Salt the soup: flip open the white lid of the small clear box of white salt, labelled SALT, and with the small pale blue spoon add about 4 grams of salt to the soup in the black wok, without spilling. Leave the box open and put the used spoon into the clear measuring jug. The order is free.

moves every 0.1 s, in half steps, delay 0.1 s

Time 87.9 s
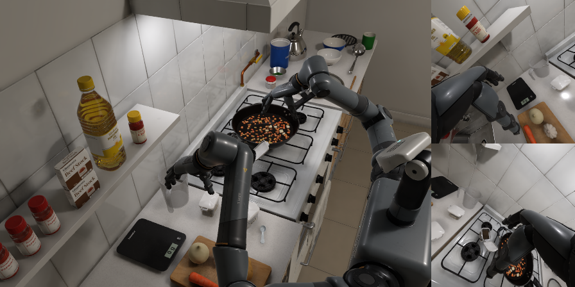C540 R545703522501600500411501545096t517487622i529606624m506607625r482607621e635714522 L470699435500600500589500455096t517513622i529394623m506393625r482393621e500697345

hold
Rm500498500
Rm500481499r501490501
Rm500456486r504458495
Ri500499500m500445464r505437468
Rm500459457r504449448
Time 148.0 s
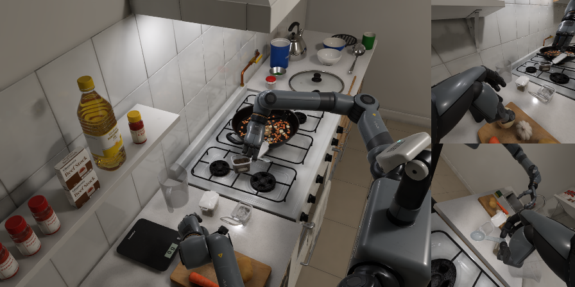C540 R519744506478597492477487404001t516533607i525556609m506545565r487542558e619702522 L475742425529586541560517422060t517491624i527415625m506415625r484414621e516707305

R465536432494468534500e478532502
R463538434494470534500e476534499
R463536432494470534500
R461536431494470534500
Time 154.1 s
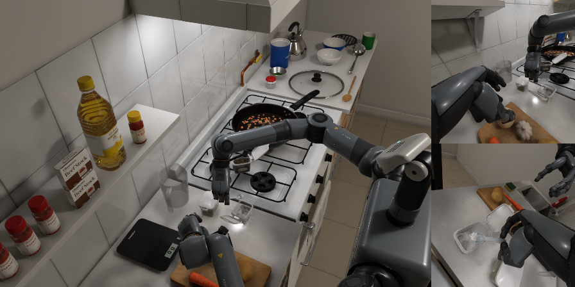C540 R494770480503600503486503401000t515533607i525555609m506545564r486543558e579711510 L475742425529586541560517422060t517491624i527415625m506415625r484414621e516707305

R517488488488486533500
R520486486485480541500
R520486484485478545500
R518486484485480545500e558516524
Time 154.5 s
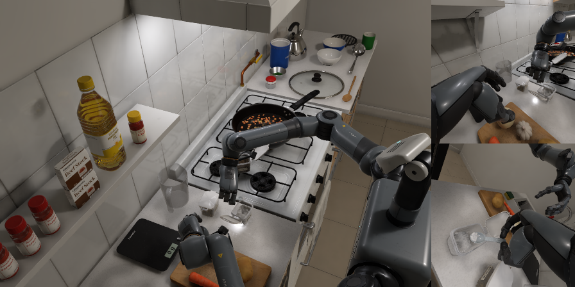C540 R497767476473596490502491400000t515533607i525555609m506545564r486543558e592714517 L475742425529586541560517422060t517491624i527415625m506415625r484414621e516707305

R518486484483480542500e556518520
R520488482483478542500e551522516
R520490484485478545500e543528511
R516490486485480543500e541528509
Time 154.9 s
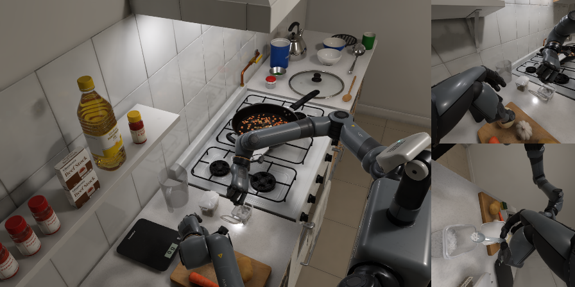C540 R500763471446580473522483404000t515533607i525555609m506545564r486543558e604718521 L475742425529586541560517422060t517491624i527415625m506415625r484414621e516707305

R513492487486484535500
R509494489489488527500
R505496494494492515500
hold
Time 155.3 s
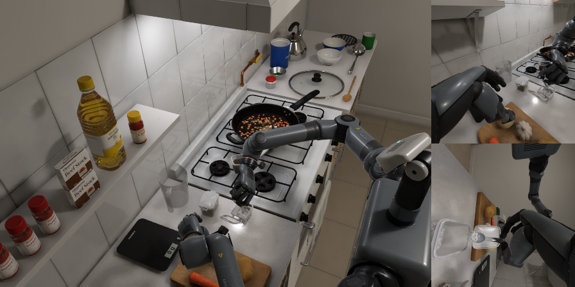C540 R502761469434565462535482408000t515533607i525555609m506545564r486543558e609723521 L475742425529586541560517422060t517491624i527415625m506415625r484414621e516707305

hold
hold
hold
R501506506504502496500
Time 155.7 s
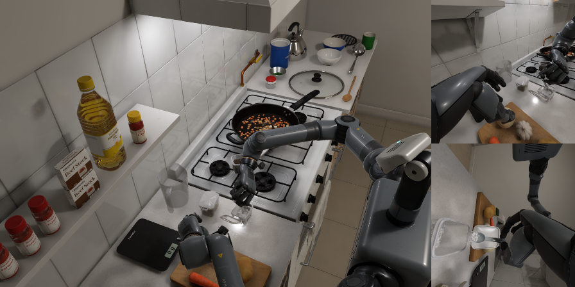C540 R502761468434565462535482408000t515533607i525555609m506545564r486543558e609723521 L475742425529586541560517422060t517491624i527415625m506415625r484414621e516707305

R503512510507504493500
R505528511502504498500
R509544511498504504500
R509550513497504506500
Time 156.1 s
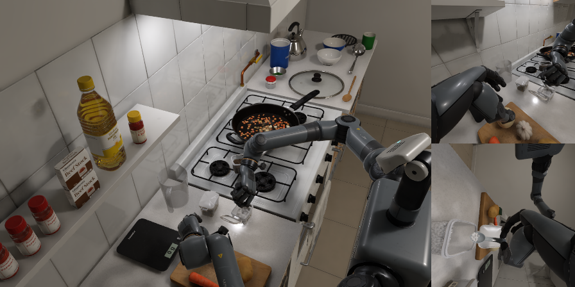C540 R503767471434566465532483407000t515533607i525555609m506545564r486543558e610725521 L475742425529586541560517422060t517491624i527415625m506415625r484414621e516707305

R509546513497504508500
R509534511
R507522509e506500501
R505516509e502498500
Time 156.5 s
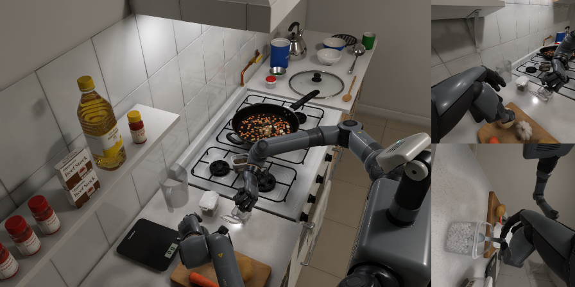C540 R504775473431563465531482407000t515533607i525555609m506545564r486543558e613729521 L475742425529586541560517422060t517491624i527415625m506415625r484414621e516707305

R507516509502500498500
R507516509
R505516509502500496500
R503512506507500493500
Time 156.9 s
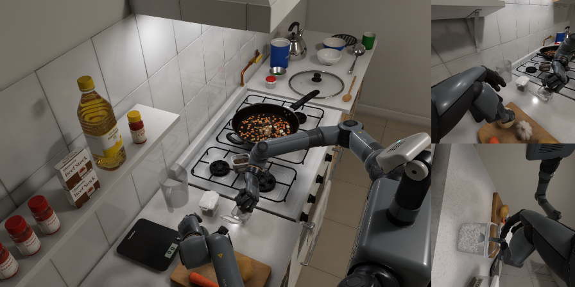C540 R505778475431564466531483406000t515533607i525555609m506545564r486543558e613729521 L475742425529586541560517422060t517491624i527415625m506415625r484414621e516707305

R500508504513500487500
R492504495518500480500
R489500489523500476500
R487498489523500474500
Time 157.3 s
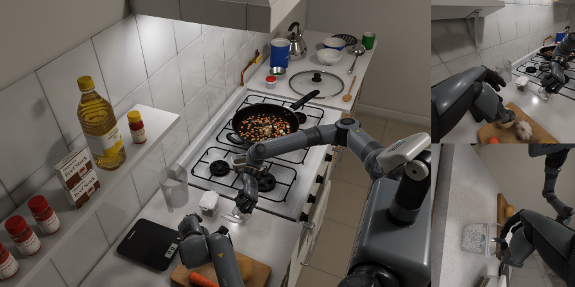C540 R505780475441577475530491405000t515533607i525555609m506545564r486543558e608725521 L475742425529586541560517422060t517491624i527415625m506415625r484414621e516707305

R487498489521500472500
R487498491519500470500e445470488
R487498493519500470500
R487494493517502470500
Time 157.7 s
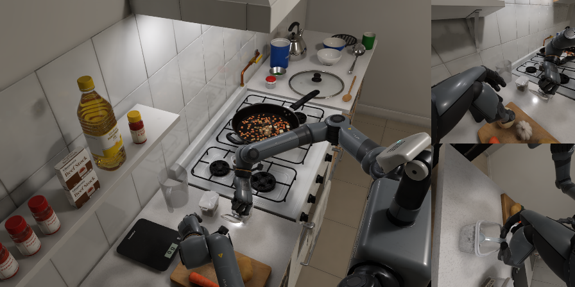C540 R503781474458589486529499404000t515533607i525555609m506545564r486543558e599720519 L475742425529586541560517422060t517491624i527415625m506415625r484414621e516707305

R487492494516504468500
R486490496514506467500
R486486498511508469500
R487484505507516473500
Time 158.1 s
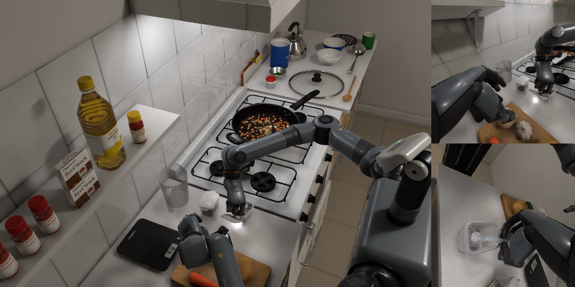C540 R500779474483599499525503403000t515533607i525555609m506545564r486543558e584716513 L475742425529586541560517422060t517491624i527415625m506415625r484414621e516707305

R489482511504522478500
R490480517502526482500
R488476517502530484500
R488476519502532484500
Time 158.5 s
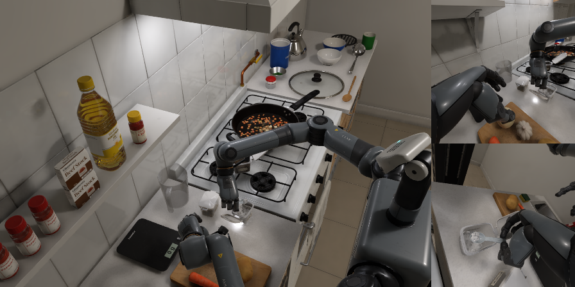C540 R498775476497600503509503400000t515533607i525555609m506545564r486543558e581714511 L475742425529586541560517422060t517491624i527415625m506415625r484414621e516707305

R488478517500532486500e496480500
R490482515499526490500e498484500
R495486511501520492500
R497492506
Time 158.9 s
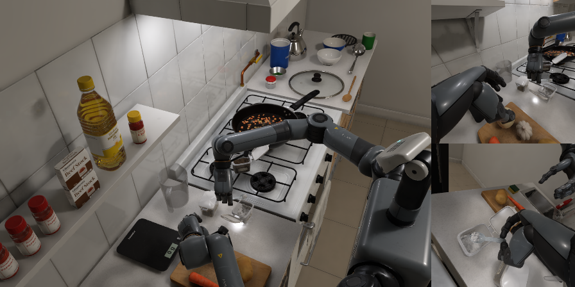C540 R496771480507600503488504401000t515533607i525555609m506545564r486543558e579711510 L475742425529586541560517422060t517491624i527415625m506415625r484414621e516707305

hold
R500500500500500500500
hold
hold
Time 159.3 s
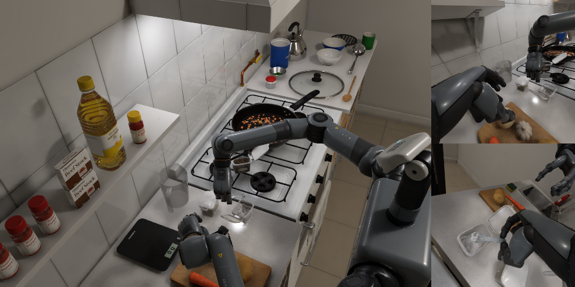C540 R496770480509600503485504401000t515533607i525555609m506545564r486543558e579711510 L475742425529586541560517422060t517491624i527415625m506415625r484414621e516707305

hold
hold
R510484515500508496500
R520466534501518490500
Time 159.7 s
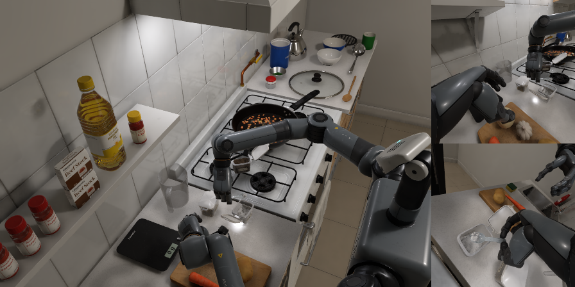C540 R497769482510599503483504402000t515533607i525555609m506545564r486543558e580710511 L475742425529586541560517422060t517491624i527415625m506415625r484414621e516707305

R531448552502528486500
R539440563502534486500
R542442575499538488500e555464526
R541454583499538492500e556470524
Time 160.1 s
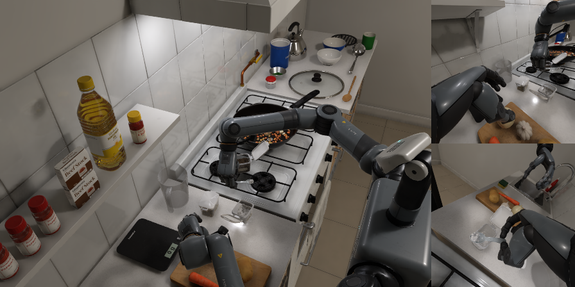C540 R505757495520598500460508409000t515533607i525555609m506545564r486543558e590703516 L475742425529586541560517422060t517491624i527415625m506415625r484414621e516707305

R540464591500538496500e558476522
R540470595500538498500e560482519
R540472595500536500500e557484514
R540474595500536500500e549486511
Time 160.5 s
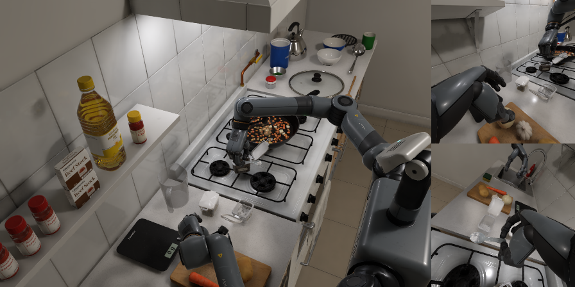C540 R513751512521598494438508422000t515533607i525555609m506545564r486543558e600700519 L475742425529586541560517422060t517491624i527415625m506415625r484414621e516707305

R540472595500538500500
R538476595500538498500
R536486596502534498500
R533496598504532498500
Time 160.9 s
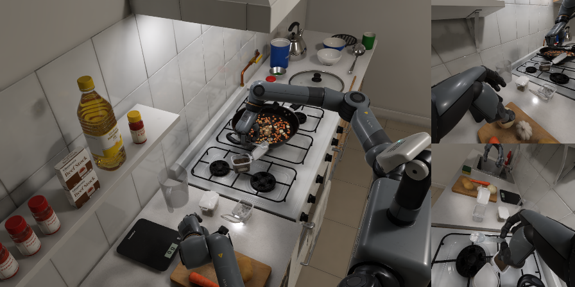C540 R521745533519598489419509442000t515533607i525555609m506545564r486543558e611697521 L475742425529586541560517422060t517491624i527415625m506415625r484414621e516707305

R533502598506532499500
R533506600506532499500e508496499
R533506600506532501500
R533506598508530501500
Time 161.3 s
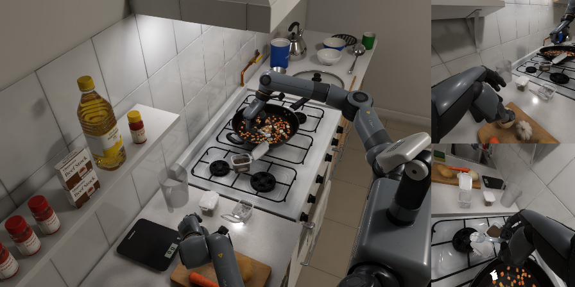C540 R529746555516598488407511464000t515533607i525555609m506545564r486543558e614697521 L475742425529586541560517422060t517491624i527415625m506415625r484414621e516707305

R532506596508530499500
R528504592510528497500
R520498577525516493500
R510490557542504488500
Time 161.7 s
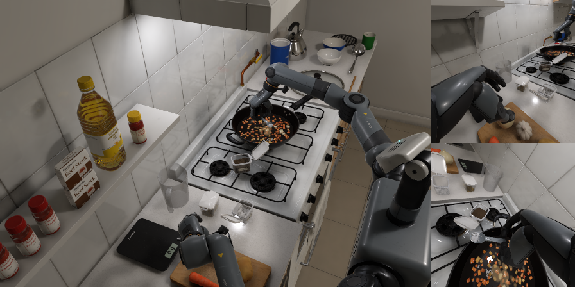C540 R536747578516599495402516487000t515533607i525555609m506545564r486543558e611699521 L475742425529586541560517422060t517491624i527415625m506415625r484414621e516707305

R500482540554496486500e524476499
R497478530562490483500e532474500
R495480526564488481500e530480499
R493482523564488481500
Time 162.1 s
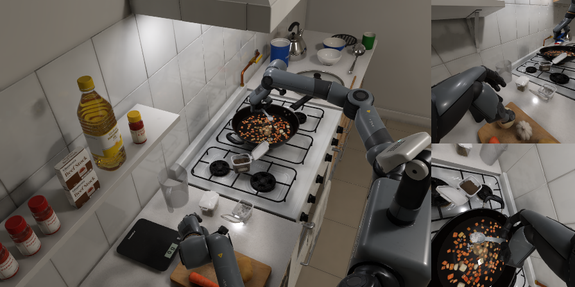C540 R536743587528588538406533492000t515533607i525555609m506545564r486543558e616694521 L475742424529586541560517422060t517491624i527415625m506415625r484414621e516707305

R494484519564488483500
R497488512566490485500
R500490502568490487500
R500490496570490488500
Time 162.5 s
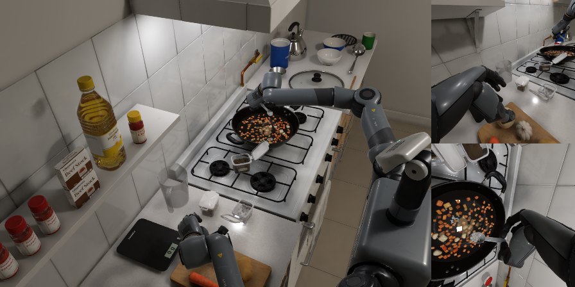C540 R536739592532556576411545504000t515533607i525555609m506545564r486543558e623694521 L475742425529586541560517422060t517491624i527415625m506415625r484414621e516707305

R499494490570492490500
R499496488570492490500
R499498488572492490500
R501498488571492492500
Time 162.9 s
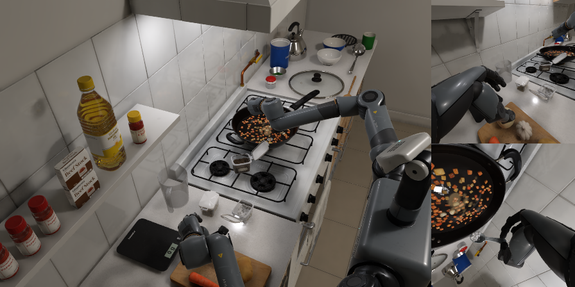C540 R535736590529515595413546520000t515533607i525555609m506545564r486543558e626697521 L475742425529586541560517422060t517491624i527415625m506415625r484414621e516707305

R501498488571492492500e487524505
R501496488571492492500e481522504
R501496492559494492500
R501500494543496493500
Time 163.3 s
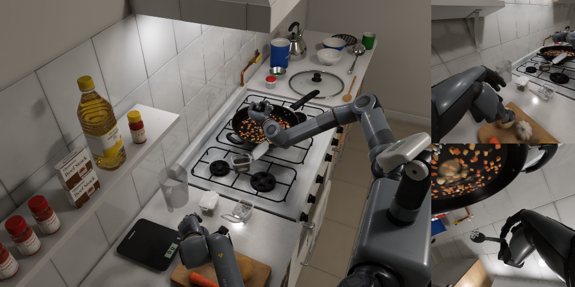C540 R535734587522460589414535536000t515533607i525555609m506545564r486543558e623703522 L475742425529586541560517422060t517491624i527415625m506415625r484414621e516707305

R502498498525498497500
R502498500510500499500
hold
hold
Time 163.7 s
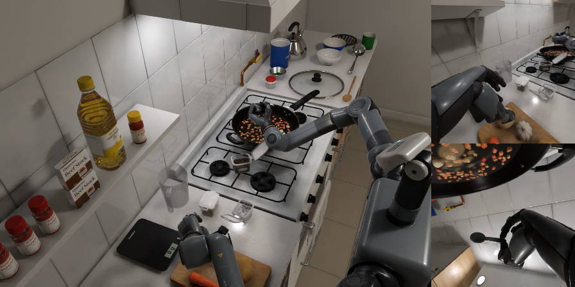C540 R535733587520450584414532539000t515533607i525555609m506545564r486543558e622705523 L475742425529586541560517422060t517491624i527415625m506415625r484414621e516707305

hold
hold
hold
hold
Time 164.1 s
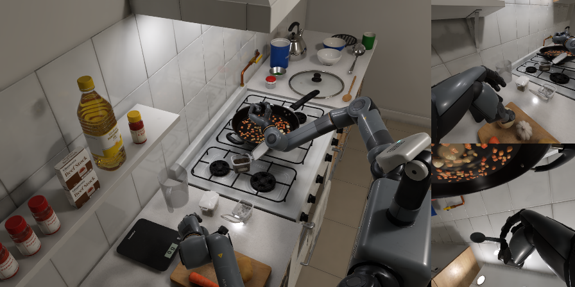C540 R535733587520450584414532539000t515533607i525555609m506545564r486543558e622705523 L475742425529586541560517422060t517491624i527415625m506415625r484414621e516707305

hold
hold
hold
hold
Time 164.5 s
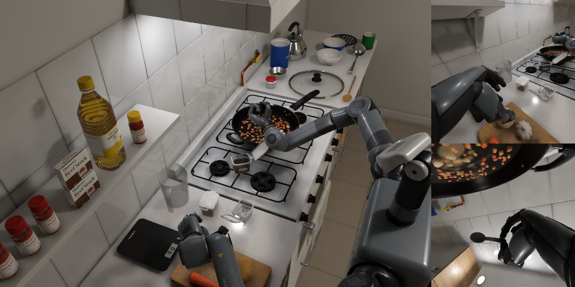C540 R535733587520450584414532539000t515533607i525555609m506545564r486543558e622705523 L475742425529586541560517422060t517491624i527415625m506415625r484414621e516707305

hold
hold
hold
hold
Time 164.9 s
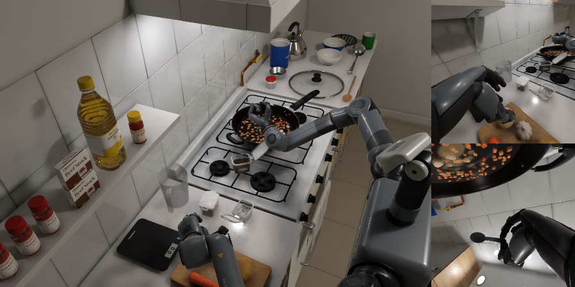C540 R535733587520450584414532539000t515533607i525555609m506545564r486543558e622705523 L475742425529586541560517422060t517491624i527415625m506415625r484414621e516707305

hold
hold
hold
hold
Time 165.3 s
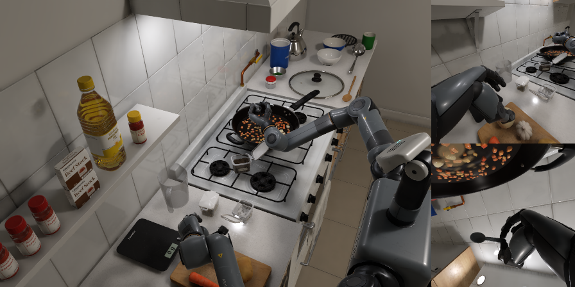C540 R535733587520450584414532540000t515533607i525555609m506545564r486543558e622705523 L475742425529586541560517422060t517491624i527415625m506415625r484414621e516707305

hold
hold
hold
hold
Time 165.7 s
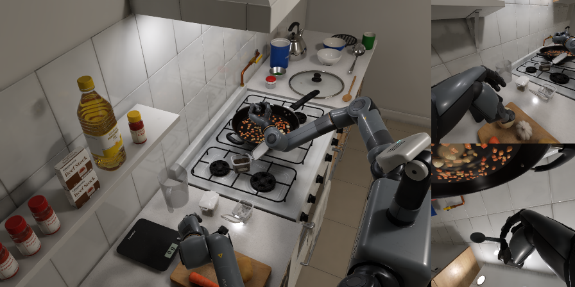C540 R535733587520450584414532540000t515533607i525555609m506545564r486543558e622705523 L475742425529586541560517422060t517491624i527415625m506415625r484414621e516707305

hold
hold
hold
hold
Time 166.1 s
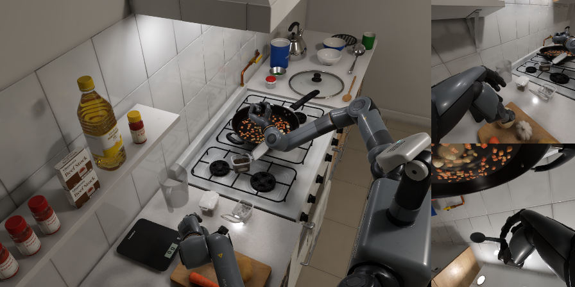C540 R535733587520450584414532540000t515533607i525555609m506545564r486543558e622705523 L475742425529586541560517422060t517491624i527415625m506415625r484414621e516707305

hold
hold
hold
hold
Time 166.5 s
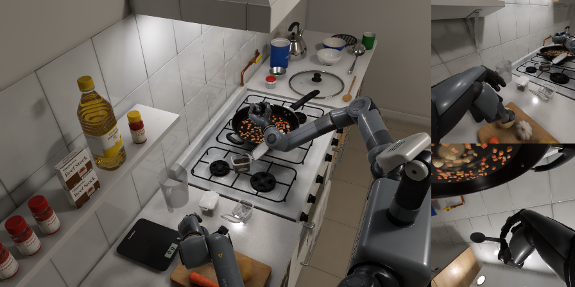C540 R535733587520450584414532540000t515533607i525555609m506545564r486543558e622705523 L475742425529586541560517422060t517491624i527415625m506415625r484414621e516707305

hold
hold
hold
hold
